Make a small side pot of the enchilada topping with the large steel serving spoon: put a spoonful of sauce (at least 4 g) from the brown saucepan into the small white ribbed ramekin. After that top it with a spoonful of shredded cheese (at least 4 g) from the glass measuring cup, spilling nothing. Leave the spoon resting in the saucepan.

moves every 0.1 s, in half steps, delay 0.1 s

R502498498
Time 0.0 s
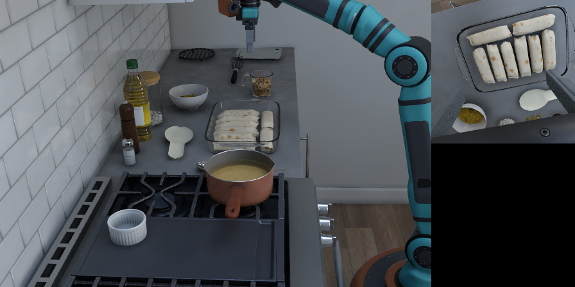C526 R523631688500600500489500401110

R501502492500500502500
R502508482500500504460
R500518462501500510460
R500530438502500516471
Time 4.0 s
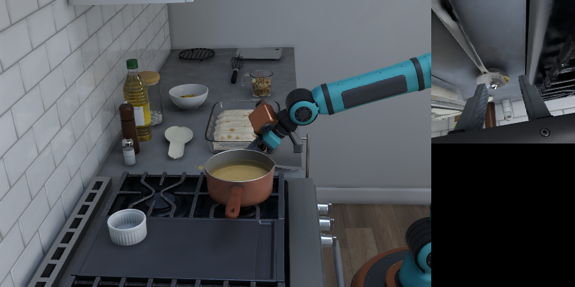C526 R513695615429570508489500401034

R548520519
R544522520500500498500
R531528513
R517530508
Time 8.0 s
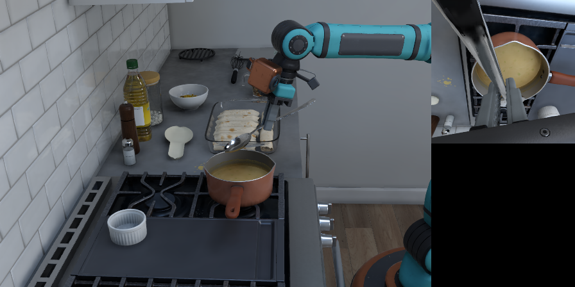C526 R526653574473596494523500403010

hold
hold
hold
R500506500500500498500
R500518500502500498500
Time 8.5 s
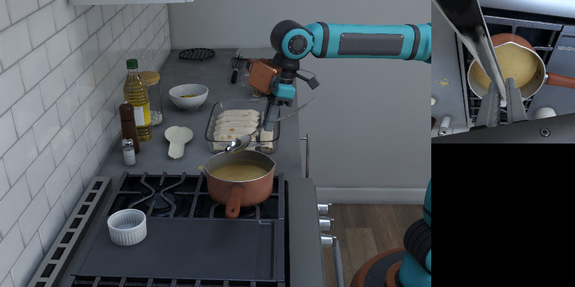C526 R526653573473596493523500403010

R498538500501500494500
R496556498503500492500
R492570499503500490500
R490578499503500488500
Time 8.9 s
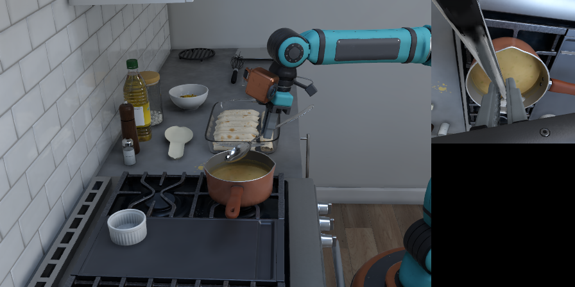C526 R525659573477597495523500403010

R486576497
R481572496
R477562494498500504500
R475552494497500512500
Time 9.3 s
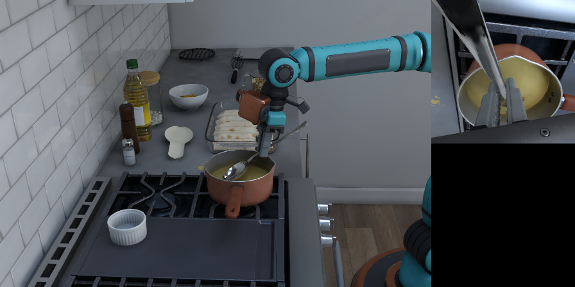C526 R522673572481598495523500403010

R475538494496500521500
R481524496495500527500
R492508497491500533500
R500494500490500537500
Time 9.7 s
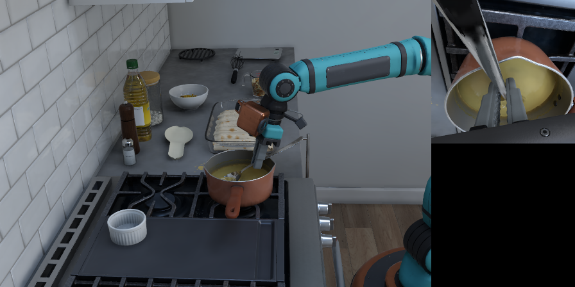C526 R518679572471596493523500403010

R508484503488500541500
R510480503489500545500
R510478503491500545500
R510474503490500543500
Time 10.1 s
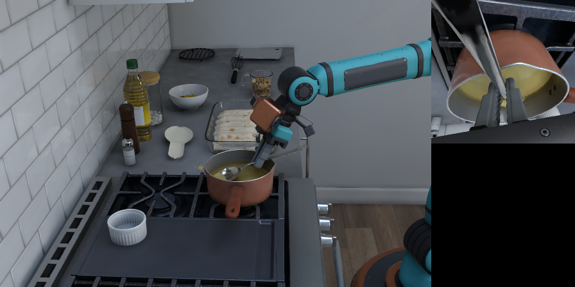C526 R519677572447584487523500403010

R510472503492500539500
R508472503491500533500
R508476501493500527500
R506480501496500519500
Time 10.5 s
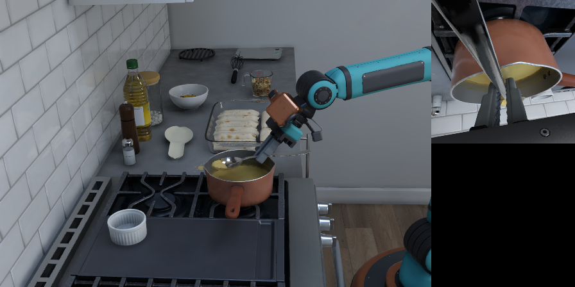C526 R520673572433573484523500403010

hold
hold
hold
hold
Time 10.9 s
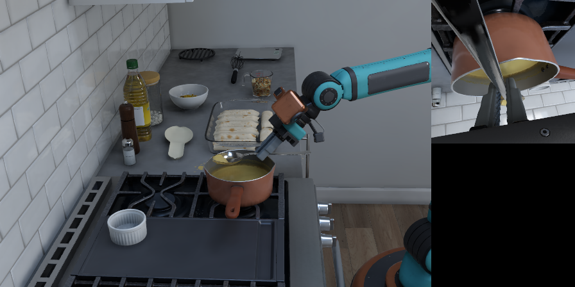C526 R520672572429568483523500403010

hold
hold
hold
hold
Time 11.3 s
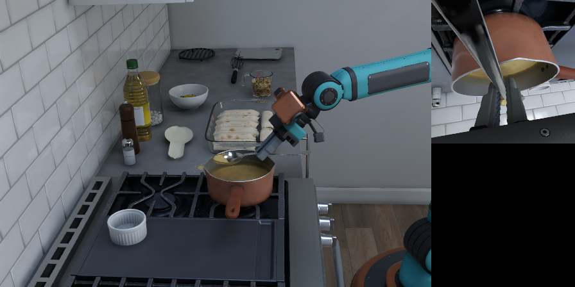C526 R520672572429568483523500403010

hold
hold
hold
hold
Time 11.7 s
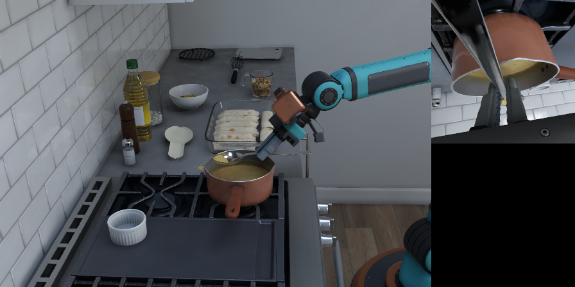C526 R520672572429568483523500403010

hold
R498494496498500502500
R491492493
R480486486498498502500
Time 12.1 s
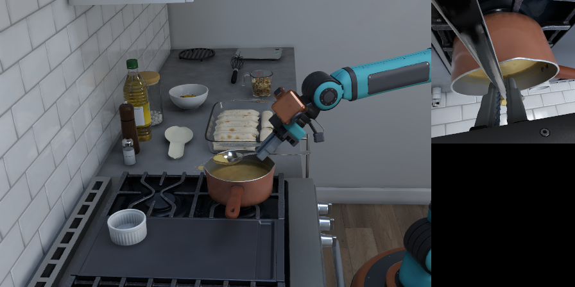C526 R520671572429568483523500403010

R469482477500498504500
R456476466498496504500
R443474458498496504500
R431474451498496504500
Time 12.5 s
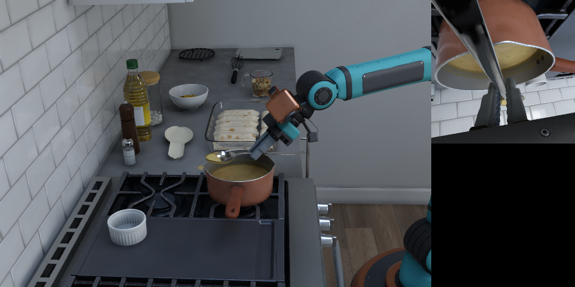C526 R513668567428567482525500403010

R422476444498494504500
R413482439498494504500
R409488435498494504500
R406492431500494502500
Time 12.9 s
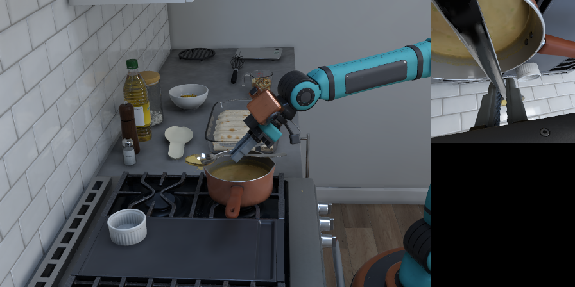C526 R499665558428566479528500404010

R404494429500494502500
R406496431500494502500
R409500435498494500500
R417504440500494500500
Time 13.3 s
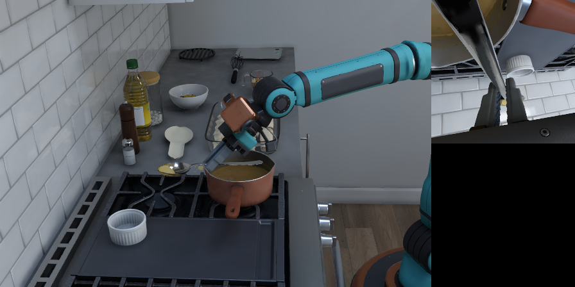C526 R483665547428566477531500405010

R424508445500494500500
R435510452500496498500
R444512460500496498500
R455512468500496498500
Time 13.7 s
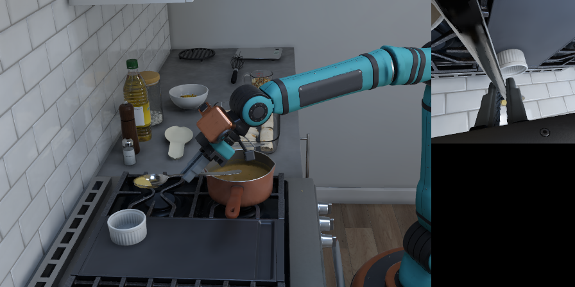C526 R471667538430567475533500406010

R463510474
R474506483500498498500
R485502488
R493500495
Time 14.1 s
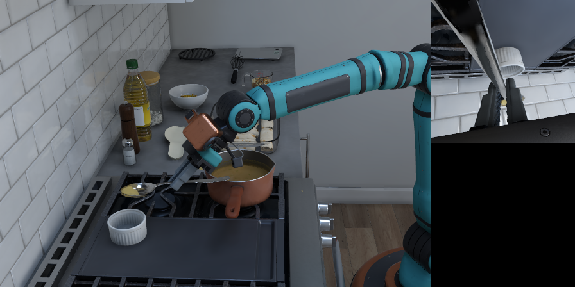C526 R466669534431568475534500406010

hold
hold
hold
R504498504502500498500
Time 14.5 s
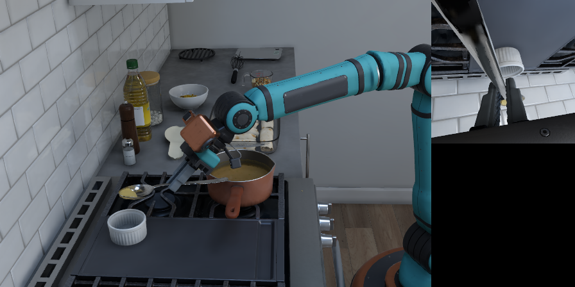C526 R465670534431568474535500406010

R505500506503500492500
R509502509506500483500
R509506513509500475500
R512508515511500471500
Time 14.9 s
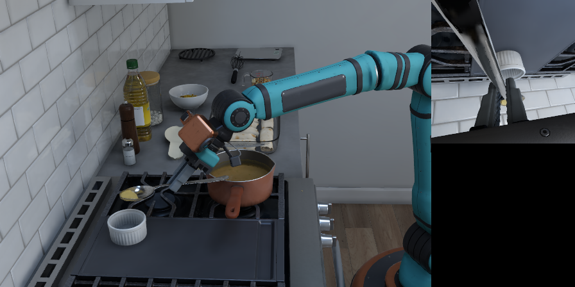C526 R466670535437574477535500406010

R510510515513500467500
R508506515514500464500
R503502514518498462500
R497488510522498460500
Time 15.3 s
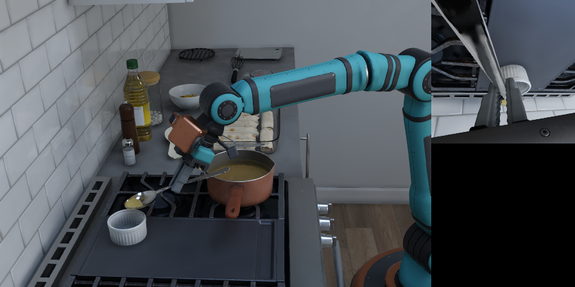C526 R467672537453586483535500406010

R490478505528496459500
R482468502532492461500
R478466500539488466500
R476468500543482471500
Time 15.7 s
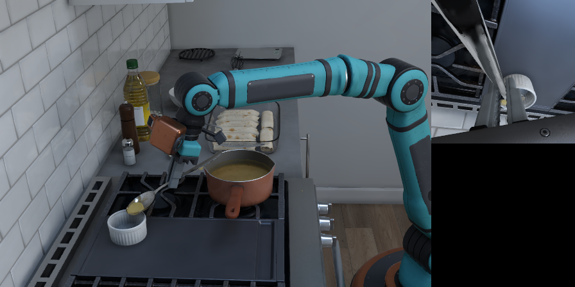C526 R464669537474596497539508408010

R478470500546476477500
R478474500547472483500
R478476500547470487500
R479480496549470491500
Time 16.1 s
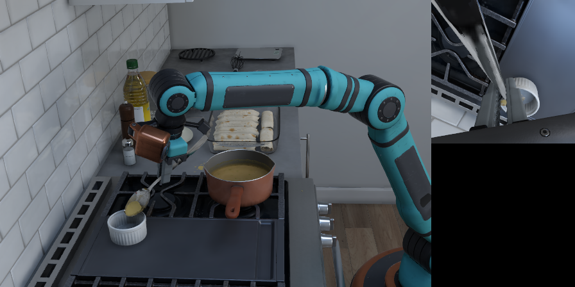C526 R461665537483597516552523417010

R483482492550468493500
R485484489550468495500
R485484488548466495500
R485484488546466495500
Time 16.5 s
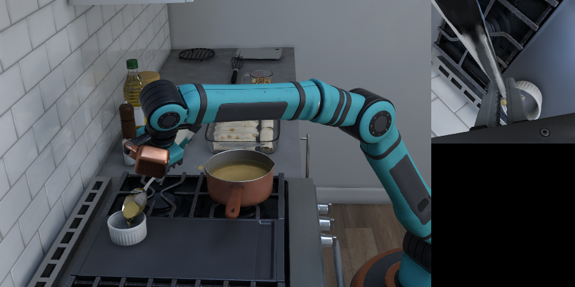C526 R458663536482590539566540437010

R484486486546466493500
R488484483546466495500
R490486479548464495500
R494484479548464495500
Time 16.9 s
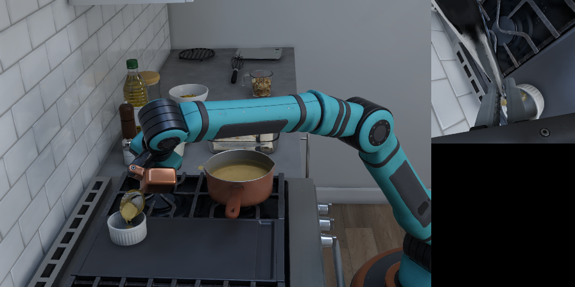C526 R455661533476578557578551463010

R496484476546464495500
R496486476546464493500
R493486475543464492500
R495488474545464489500
